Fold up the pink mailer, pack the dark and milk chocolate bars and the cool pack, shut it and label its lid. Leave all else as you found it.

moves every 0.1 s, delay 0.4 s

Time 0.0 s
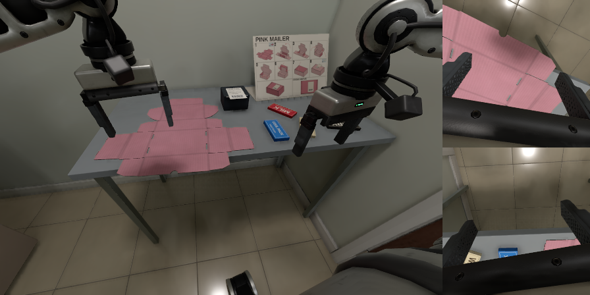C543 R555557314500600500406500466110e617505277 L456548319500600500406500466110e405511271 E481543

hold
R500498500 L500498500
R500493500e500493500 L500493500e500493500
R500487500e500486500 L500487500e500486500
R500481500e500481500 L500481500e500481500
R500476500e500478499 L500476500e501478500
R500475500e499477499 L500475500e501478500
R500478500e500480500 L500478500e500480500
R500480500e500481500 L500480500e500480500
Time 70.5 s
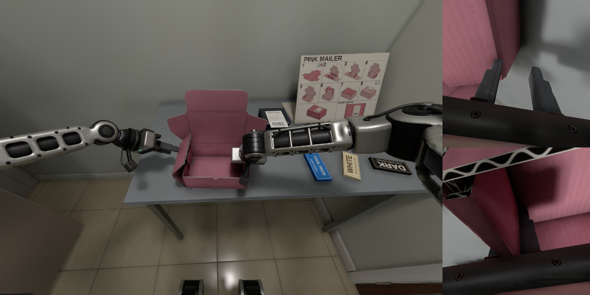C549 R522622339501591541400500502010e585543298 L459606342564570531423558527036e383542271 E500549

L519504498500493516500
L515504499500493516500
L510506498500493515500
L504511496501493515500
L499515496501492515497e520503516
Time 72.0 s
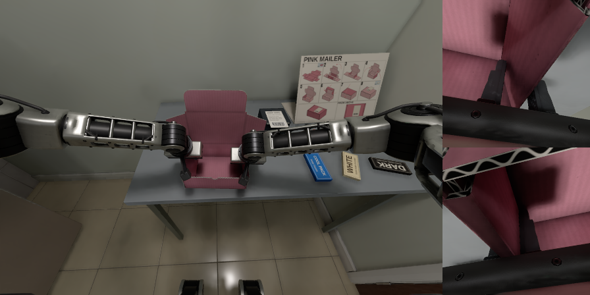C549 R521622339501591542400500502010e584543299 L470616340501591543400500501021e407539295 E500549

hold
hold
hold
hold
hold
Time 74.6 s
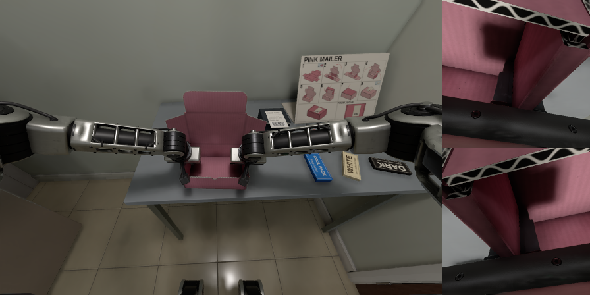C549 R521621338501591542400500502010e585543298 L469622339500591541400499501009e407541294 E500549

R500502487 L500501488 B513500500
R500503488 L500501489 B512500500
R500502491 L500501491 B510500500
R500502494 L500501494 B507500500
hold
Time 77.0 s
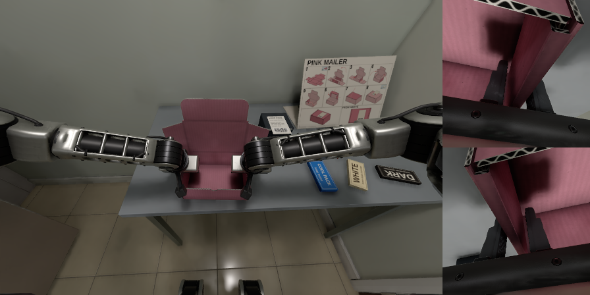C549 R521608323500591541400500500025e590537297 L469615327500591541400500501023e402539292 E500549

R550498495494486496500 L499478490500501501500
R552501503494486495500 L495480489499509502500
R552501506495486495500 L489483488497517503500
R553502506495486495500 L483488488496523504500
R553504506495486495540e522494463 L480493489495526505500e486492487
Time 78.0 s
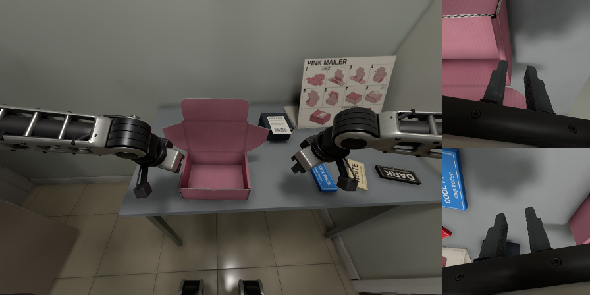C549 R565597317499597524411511455054e624524263 L461596316507594533408493537023e388525280 E500549

R552505504495486494500 L484484512495527505500
R553505504495486495500 L485484512496527505500
R553505504495486495500 L486484513496527505500
R552505504495486495500 L488484515495527505500
R552505504494486495500 L490485517495527505500
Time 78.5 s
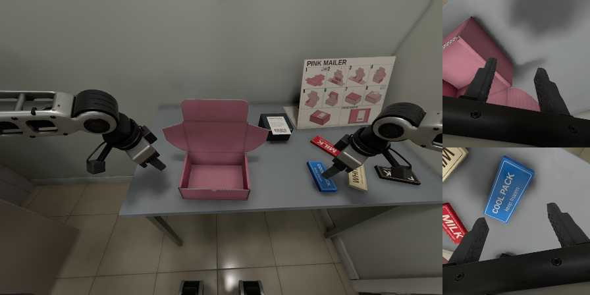C549 R594601319503599515427513433078e628526251 L450590319513597519437493578050e383520272 E500549

R553506504494486495500e498498506 L494486519496527505500e506497509
R552506504495486495500e498498509 L497488520496525505500e516492518
R552504504495486495500e497499511 L499493513497515504500
R553505504495486495500
R553505504495485495500 L500500500500501500500
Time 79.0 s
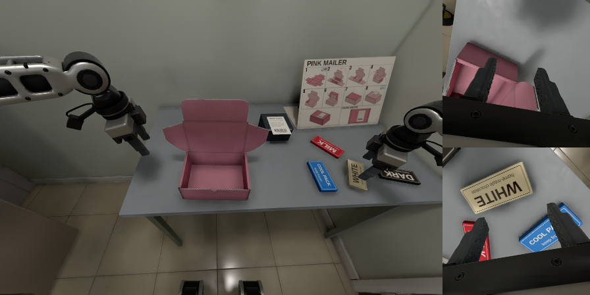C549 R622604321509599506448510415078e628527251 L443581327511599504483498598050e386517277 E500549

R551507504495485495500
R543516504495486494500 L500501500
R533524503495487495500
R518518501497492497500
R506507501
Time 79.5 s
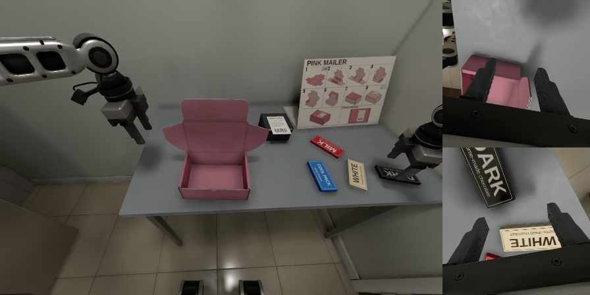C549 R651607324516599500472504404078e625528260 L443578332507600499502500600050e390515280 E500549

hold
R500500500
R500502500
R502508502500504499500
R504514504500508500500
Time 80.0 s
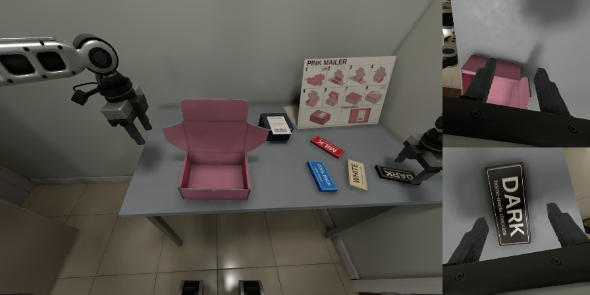C549 R663614325522598497487500401078e621533267 L443578332507600499502500600050e389515280 E500549

R505518504500510500500
R505518504500509500500
R503515502500506500500
R501512500
R501507500
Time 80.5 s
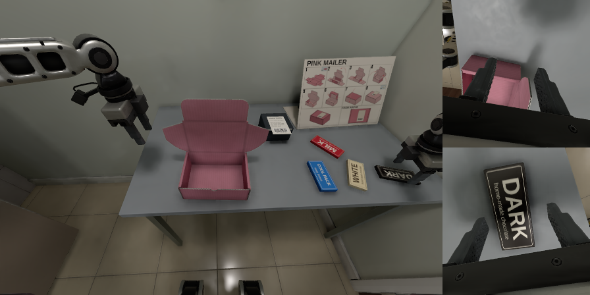C549 R664618326522597495479500402078e617537272 L443578332507600499502500600050e389515280 E500549

hold
hold
R500500499500500500497
hold
R500500500500500500497
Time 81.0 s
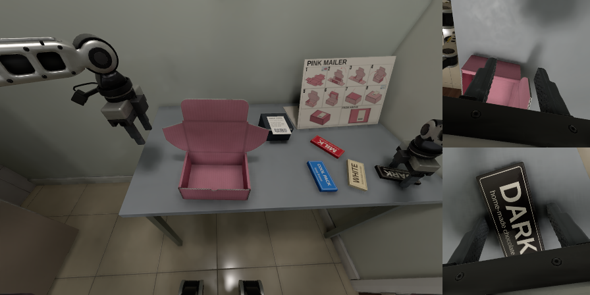C549 R665624326521598494472500404078e612544277 L443578332507600499502500600050e389515280 E500549

hold
R500500500500500500497
hold
R500500500500500500497
hold
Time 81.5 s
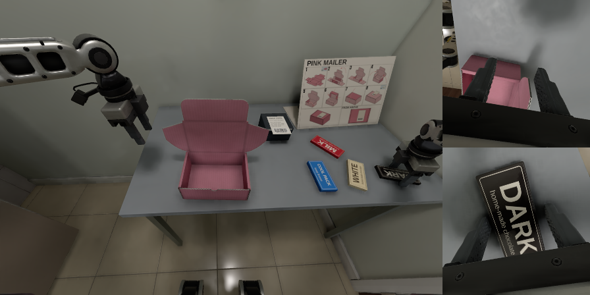C549 R665624326521598494472500404072e612544277 L443578332507600499502500600050e389515280 E500549

R500500500500500500497
hold
R500500500500500500497
hold
R500500500500500500497
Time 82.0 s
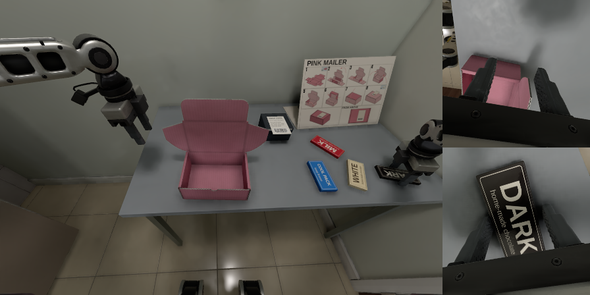C549 R665624326521598494472500404063e612544277 L443578332507600499502500600050e389515280 E500549

hold
R500500500500500500497
hold
R500497500500500500497
R500485500
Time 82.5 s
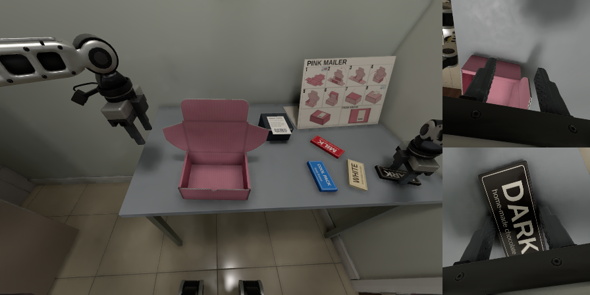C549 R665624326521598494472500404056e612544277 L443578332507600499502500600050e389515280 E500549

R500474500
R500480500
R500493500
R500499500
hold
hold
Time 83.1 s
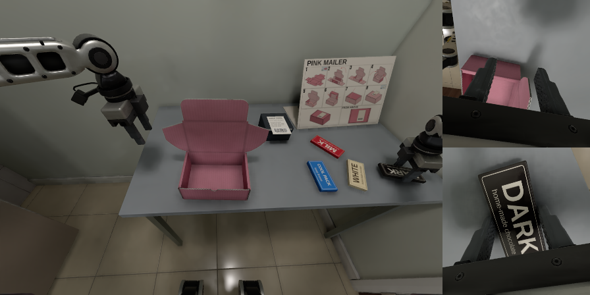C549 R665617327521598494472500404056e617538273 L443578332507600499502500600050e389515280 E500549

R497479500500499500500e508481492
R490461500
R475465497500498500500
R460481496
R452492496500498500500
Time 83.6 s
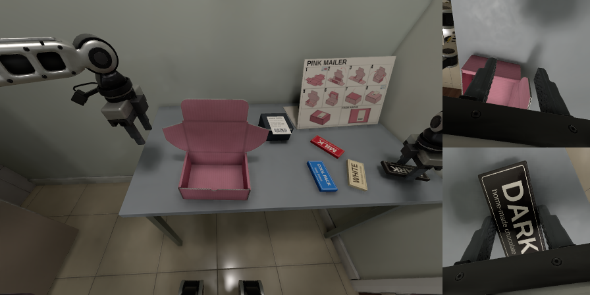C549 R665616326521597494472500404056e618534272 L443578332507600499502500600050e389515280 E500549

R449496496500497500500
R447496495
R447497495499498501500e501495495
R448497496499497501500e499495501
R448497496500497500500e498496505
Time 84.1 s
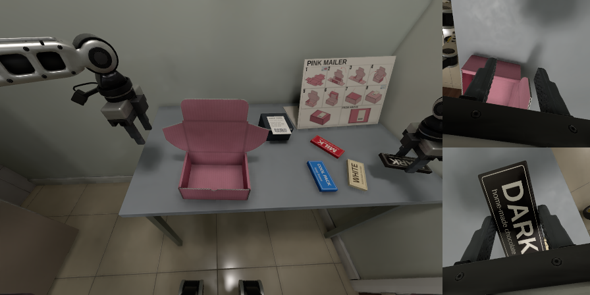C549 R647603325522597495476501403056e625525259 L443578332507600499502500600050e389515280 E500549

R448496496500497500500
R447496495500497501500 L500499500
R448497496
R448497496499498500500
R448497496499497500500e489495522
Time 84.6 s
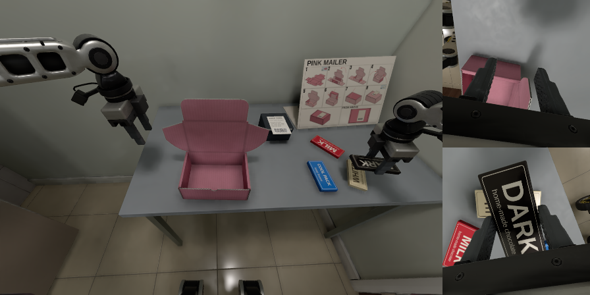C549 R619601322523597496481501402056e625523259 L443578332507600499502500600050e389515280 E500549

R448497495500497501500e487493523
R448496495500498501500
R448496495500498500500
R448497495500497500500
R449497496500497501500
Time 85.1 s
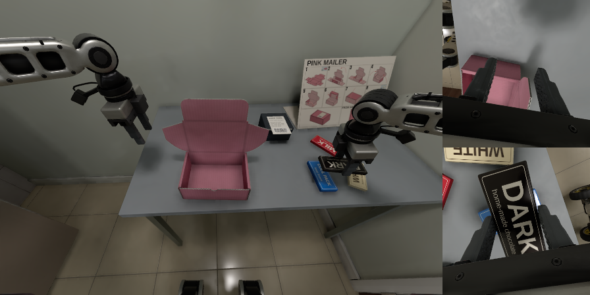C549 R591599319523597497485500401056e620521269 L443578332507600499502500600050e389515280 E500549

R449497497500498501500e470497531
R448497497499498500500
R448497498500497500497
R448499499500497501500
R449499501500498501500
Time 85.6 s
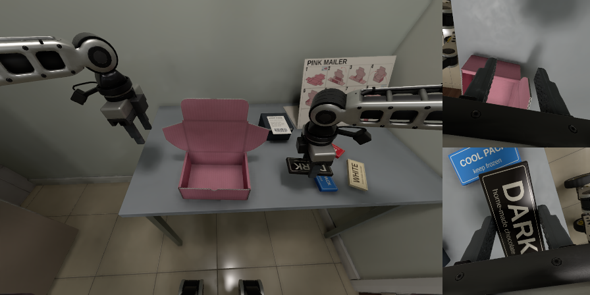C549 R562597317523597498490500401055e607520285 L443578332507600499502500600050e389515280 E500549

R448499501500498500500e456501523
R448500502500497500500e453499520
R448501503500497500500
R449500505500498501500
R449500505
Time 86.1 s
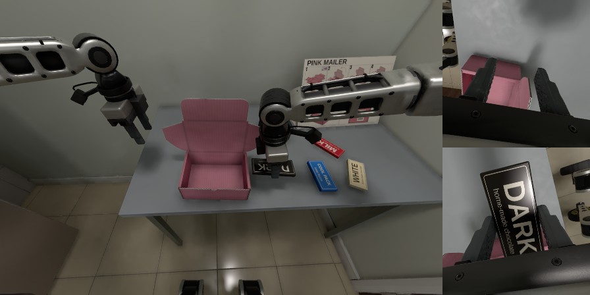C549 R534597316523597499494500400055e585521300 L443578332507600499502500600050e389515280 E500549

R449500506
R450502505
R468514503
R489528501e485513499
R501535501
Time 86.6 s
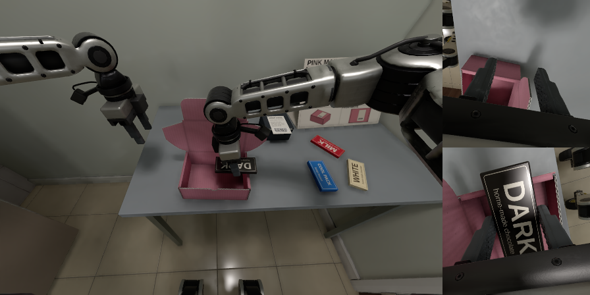C549 R506597318523597499498500400055e559524306 L443578332507600499502500600050e389515280 E500549

R501536501
R500536500
R500534500
R501526500
R501516500
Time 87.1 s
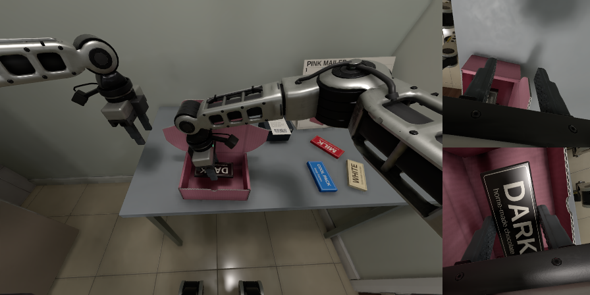C549 R495610319522597499498500400055e549533306 L443579332507600499502500600050e389515280 E500549

R500508500
R500504501500500500517
hold
hold
hold
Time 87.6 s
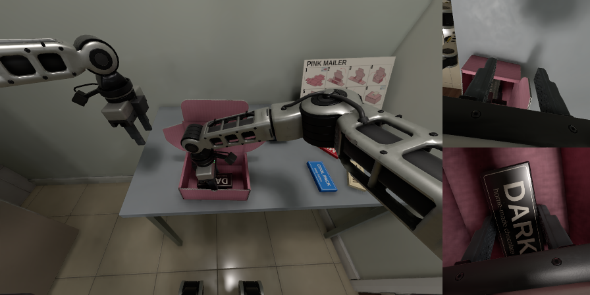C549 R495624319522597499498500400055e547541304 L443579332507600499502500600050e389515280 E500549

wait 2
R500478500
R500456500e507471506
R501446500
R504449499
R518460498
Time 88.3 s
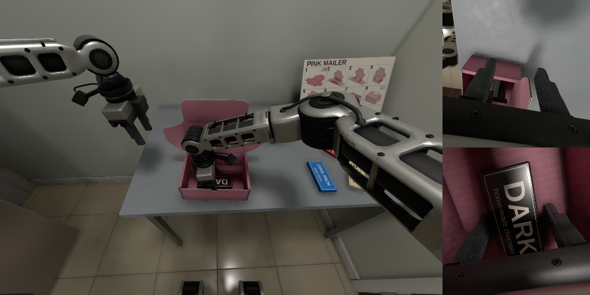C549 R495623319522597499498500400072e548539305 L443579332507600499502500600050e389515280 E500549

R534474495
R546487494500501500500
R551496494501502501500e549489493
R552501494501505502500
R552501495502509504500
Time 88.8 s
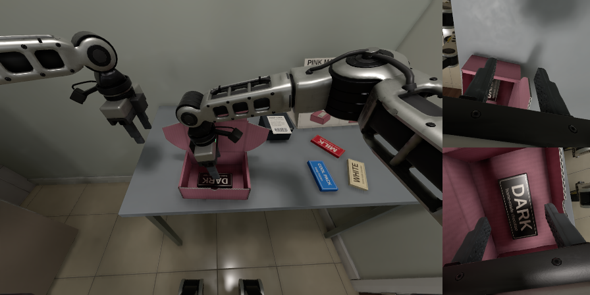C549 R500597319522598500498500400072e559523306 L443577332507600500502500600050e390515280 E500549

R553501496502510505500
R553501498502510504506
R552501499502510504500e551499468
R552501500502510505500e548499463
R553502500502510505500e543501460
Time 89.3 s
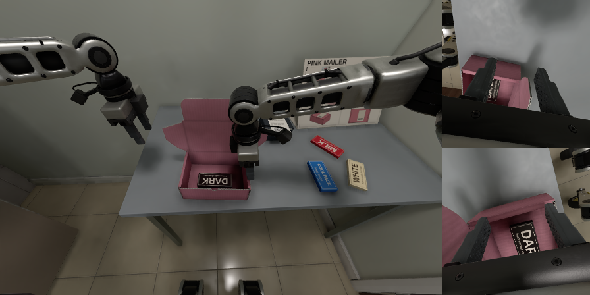C549 R528596316517599501488503401072e589521298 L443578332507600499502500600050e389515280 E500549

R552502501502510504500
R549501509502510504500
R545501519502511505500
R534502533503511505500
R524503544503510504500
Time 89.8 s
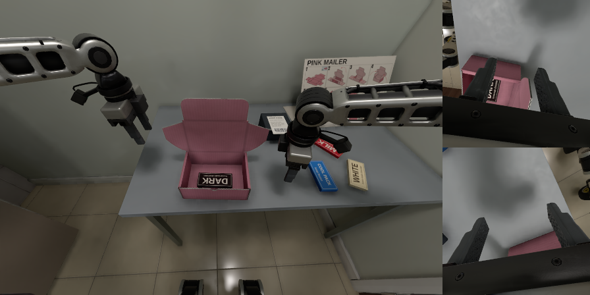C549 R556596316508600502469504405078e614521278 L443578332507600499502500600050e389515280 E500549

R523505546502510504500e493501511
R528506542502510505500e493503511
R535508536503510505500e497506505
R540509531503510505500e498507503
R543510529503510504500e496508505
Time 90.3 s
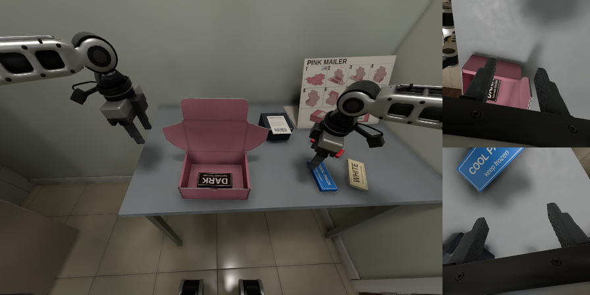C549 R576597332500600506451505413078e617523274 L443578332507600500502500600050e389515280 E500549

R543510529503510504500e493509509
R542510529503510505500
R542511528503510505500
R535520523503510504500
R526527518503510504500
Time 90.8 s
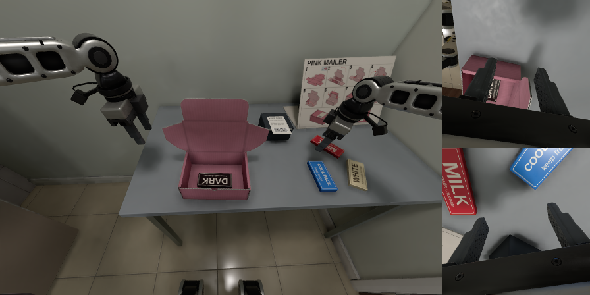C549 R596602350492599511435503424078e615528277 L443578332507600499502500600050e389515280 E500549

R515520510502506502500
hold
hold
R500500500
hold
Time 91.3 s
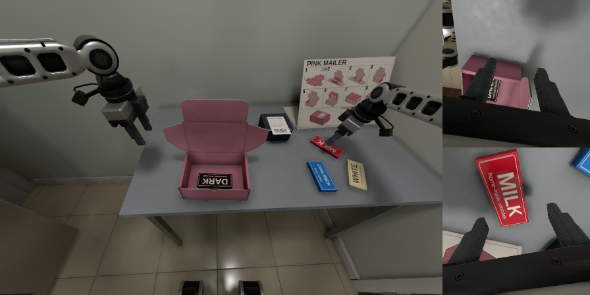C549 R614613362486598517423500437078e605539286 L443579332507600499502500600050e389515280 E500549

R500503500
R501516499
R502530498
R501528499
R501517500500501500500
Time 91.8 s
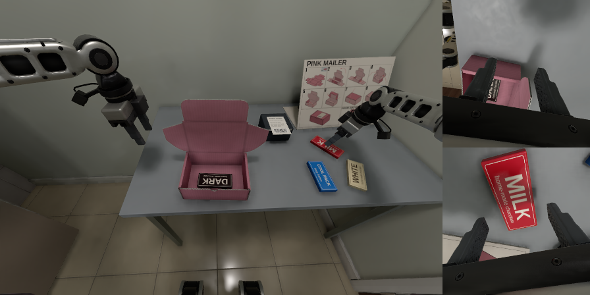C549 R615613363486597518422500437078e605539286 L443579332507600499502500600050e389515280 E500549

R500507500
hold
hold
R500500500500500500497
hold
